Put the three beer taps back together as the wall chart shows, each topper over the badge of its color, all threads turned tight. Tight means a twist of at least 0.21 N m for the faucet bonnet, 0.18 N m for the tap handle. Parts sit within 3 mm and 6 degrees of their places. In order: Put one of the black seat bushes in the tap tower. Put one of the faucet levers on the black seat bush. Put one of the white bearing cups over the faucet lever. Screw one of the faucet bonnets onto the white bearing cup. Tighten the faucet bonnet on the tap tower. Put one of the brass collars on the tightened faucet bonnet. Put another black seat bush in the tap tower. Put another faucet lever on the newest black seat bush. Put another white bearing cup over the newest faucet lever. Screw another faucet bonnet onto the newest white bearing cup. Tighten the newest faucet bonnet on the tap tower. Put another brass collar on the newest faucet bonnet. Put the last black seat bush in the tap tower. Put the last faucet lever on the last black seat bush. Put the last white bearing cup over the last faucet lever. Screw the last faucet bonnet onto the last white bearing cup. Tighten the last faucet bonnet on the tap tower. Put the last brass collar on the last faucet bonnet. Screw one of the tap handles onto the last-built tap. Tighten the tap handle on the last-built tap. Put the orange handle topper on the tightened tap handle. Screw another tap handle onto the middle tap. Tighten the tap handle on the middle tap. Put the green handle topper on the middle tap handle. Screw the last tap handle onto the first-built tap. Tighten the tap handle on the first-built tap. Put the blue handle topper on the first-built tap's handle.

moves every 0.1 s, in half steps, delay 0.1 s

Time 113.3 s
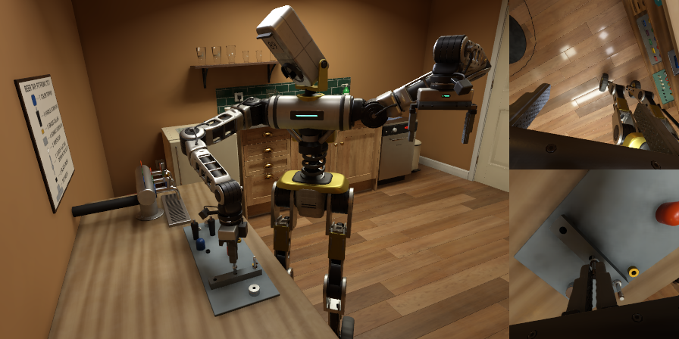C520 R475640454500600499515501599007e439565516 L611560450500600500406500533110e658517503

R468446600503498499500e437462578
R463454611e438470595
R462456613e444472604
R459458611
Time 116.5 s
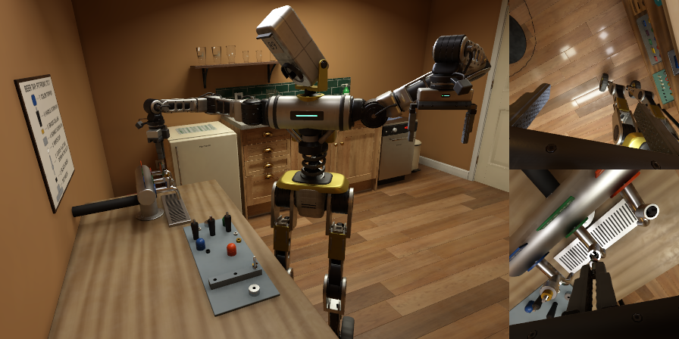C520 R394603575500600501509499600007e447554623 L611560450500600500406500533110e658517503

R500538500
R500530500
R500522500
hold
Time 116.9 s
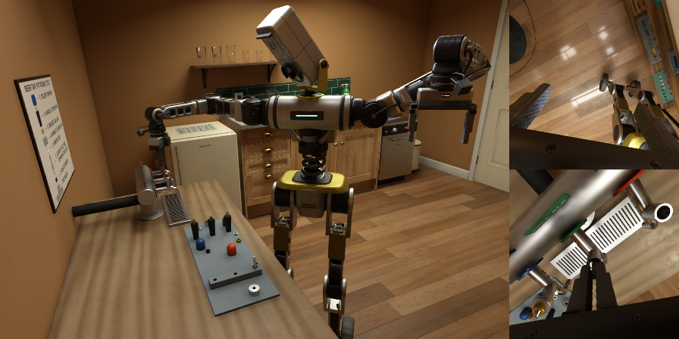C520 R394610575500600501509499600007e447554623 L611560450500600500406500533110e658517503

hold
R500502500
hold
R500502500500500500511
hold
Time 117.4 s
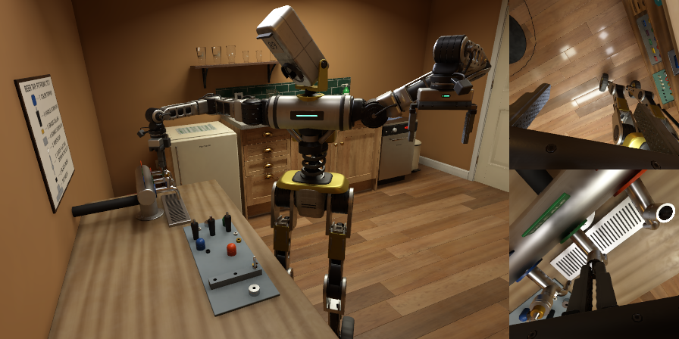C520 R394610575500600500509500600007e447554623 L612560450500600500406500533110e658517503

hold
hold
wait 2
R500484500
R502466496498502499500e500502500
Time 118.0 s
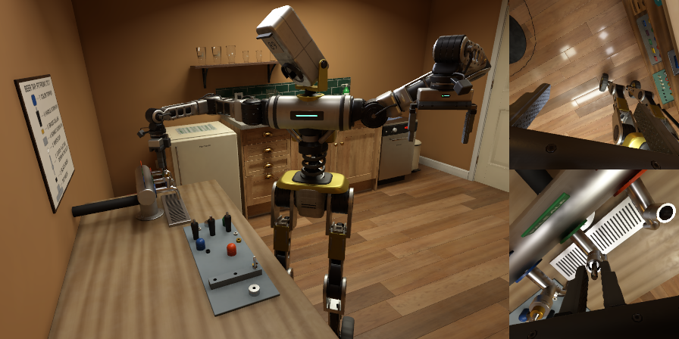C520 R394609575500600500509500600018e448554624 L611560450500600500406500533110e658517503

R515448478e495504497
R530442455500502500503
R554464428502504501500
R574496409
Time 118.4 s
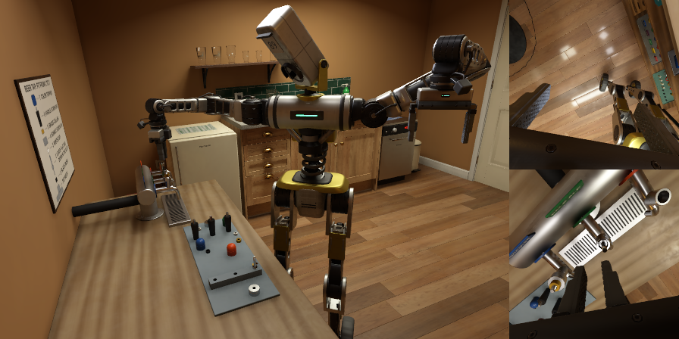C520 R401599566500600500511500599021e445553622 L611560450500600500406500533110e658517503

R585518403500502500500e472502476
R588526407498502499503e468506469
R591530410498504499500e462502462
R596534415e457498451
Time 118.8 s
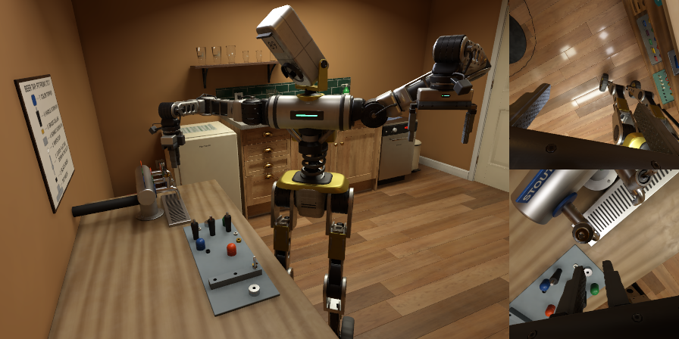C520 R421603545499600500514500599024e438553615 L611560450500600500406500533110e658517503

R597538420e453500440
R600540423498502499504
R602544429498504499500
R602550433501504498500
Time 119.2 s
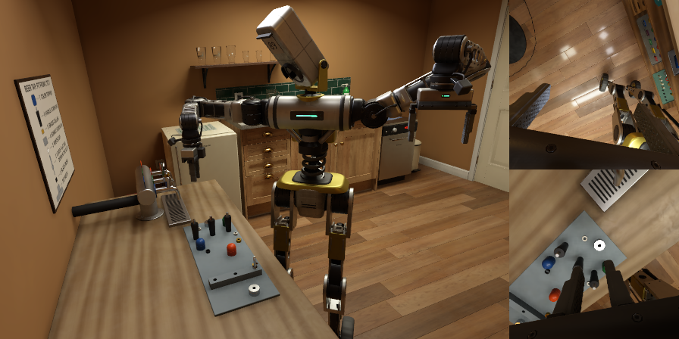C520 R443612528499600500515500599028e427553599 L611560450500600500406500533110e658517503

R601558441501504498500
R596568446498504499500
R587582457
R575596467498502499500e493536388
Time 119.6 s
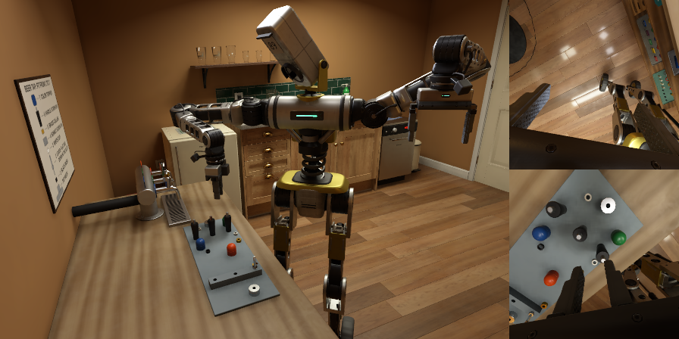C520 R462625518500600500517500599028e421557579 L611560450500600500406500533110e658517503

R552602478498504499500e503540413
R530598488
R513574495500504500500
R503544499
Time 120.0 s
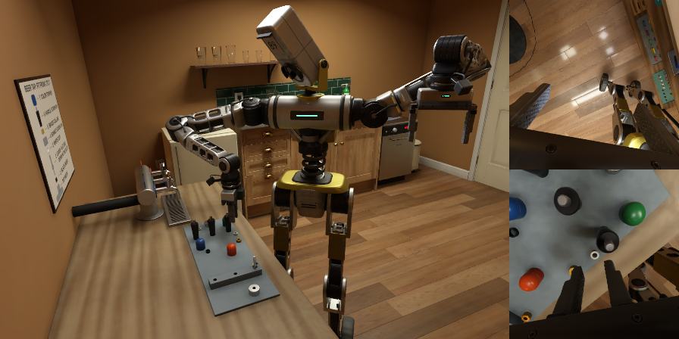C520 R472648514500600500520500598028e421568558 L611560450500600500406500533110e658517503

R500520500
hold
hold
R500518500
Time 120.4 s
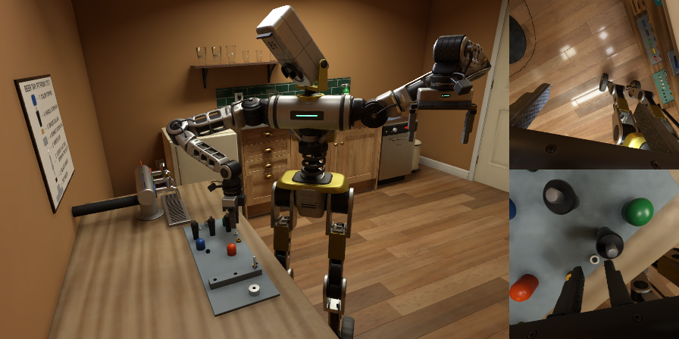C520 R472650514500600500520500598028e421569557 L611560450500600500406500533110e658517503

R500538500
R499542502
R500536500
R500522500
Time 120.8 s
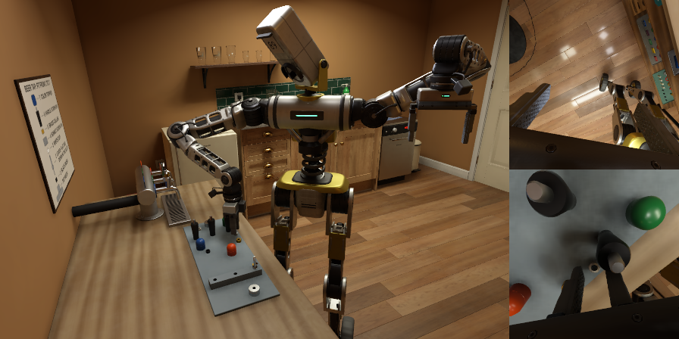C520 R472658514500600500520500598028e422572555 L611560450500600500406500533110e658517503

hold
hold
hold
R500498500500500500483
hold
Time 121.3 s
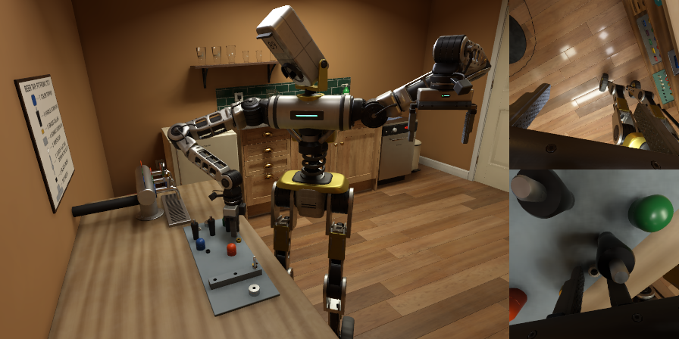C520 R472659514500600500520500598023e423573555 L611560450500600500406500533110e658517503

hold
hold
R500500500498500499495
hold
R500500500
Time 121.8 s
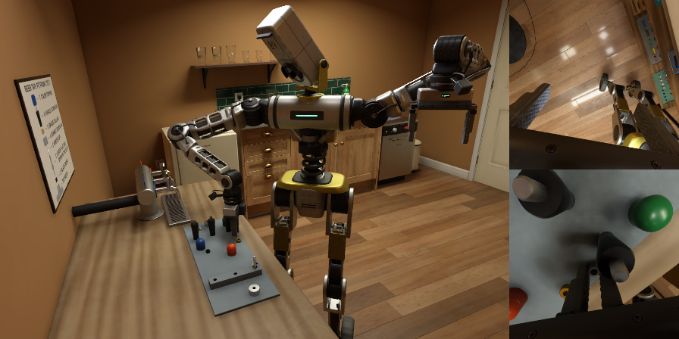C520 R472659514500600499520500598014e422573556 L611560450500600500406500533110e658517503

hold
hold
R500484500
R498464499500498500500
R491436500
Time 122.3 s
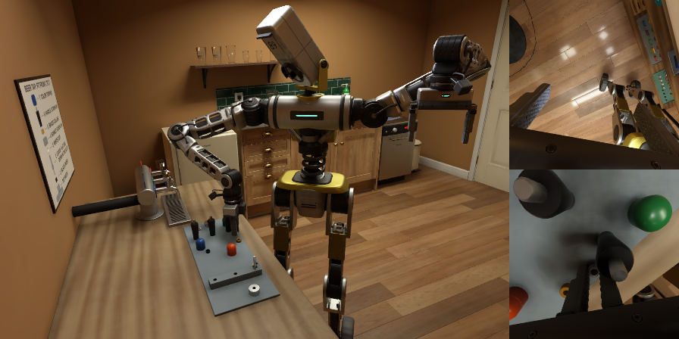C520 R472657514500600499520501598014e422571557 L611560450500600500406500533110e658517503

R484410501502496501500
R471392504
R458386505500496500500
R445386509
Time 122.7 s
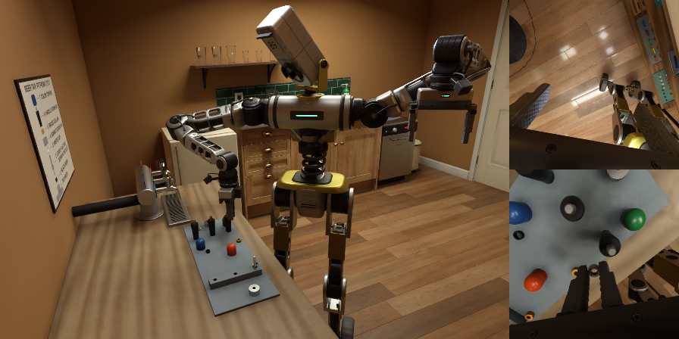C520 R467636514500600500517501598014e420561567 L611560450500600500406500533110e658517503

R436392514503498499500
R426400521503496499500
R417406525
R411414533500498500500
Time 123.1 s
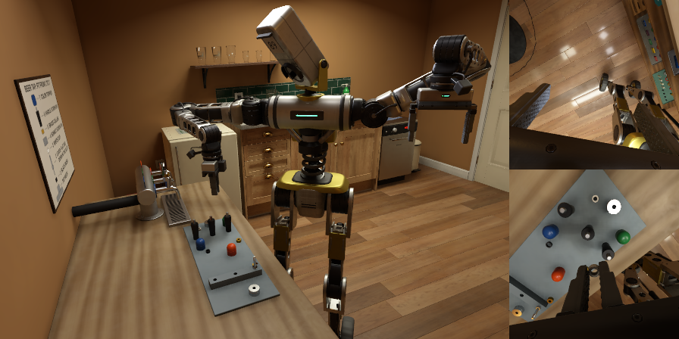C520 R453613518500600500515500599014e422554585 L611560450500600500406500533110e658517503

R405422542500496500500
R403432551e527504566
R401442560502498501500e527510559
R403456569502496501500e530512554 Le501500498
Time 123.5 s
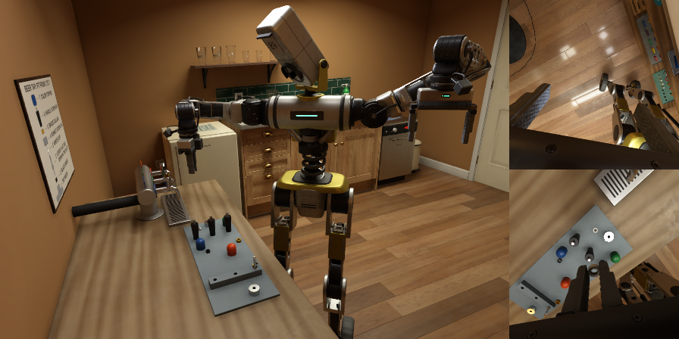C520 R432596527501600499513501599014e428554600 L611560450500600500406500533110e658518503

R405468579e531504552
R410480588501498503500e537490557
R415490595501498503500e543468558 Le500498500
R422502600502496501500e546462553
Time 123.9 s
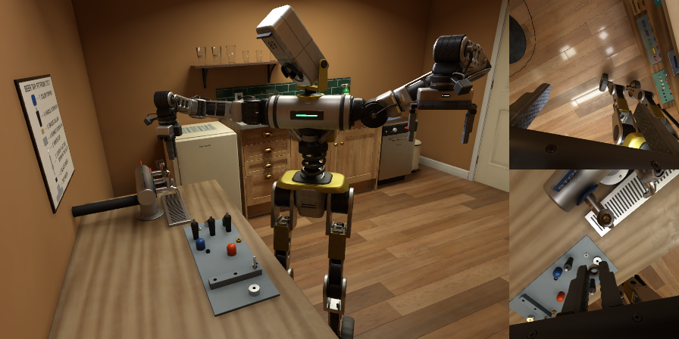C520 R412590545501600499510501599014e437552613 L611559450500600500406500533110e659517503

R429510604502496501500e543478545
R442518599499496502500e539496538
R457524590e534504531
R473520567502498501500
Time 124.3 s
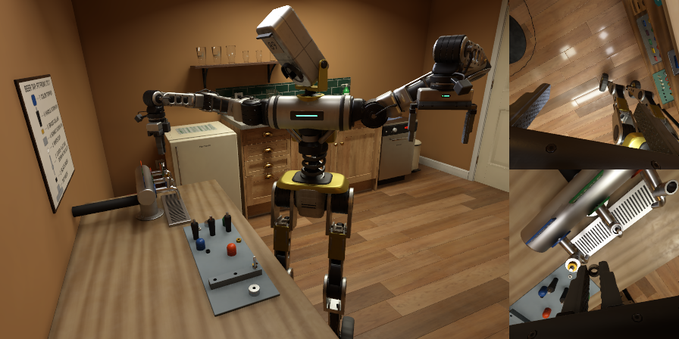C520 R397593567501600499508501600014e445550622 L611559450500600500406500533110e659517503

R488514541502496501500
R494506517
R498502504
hold
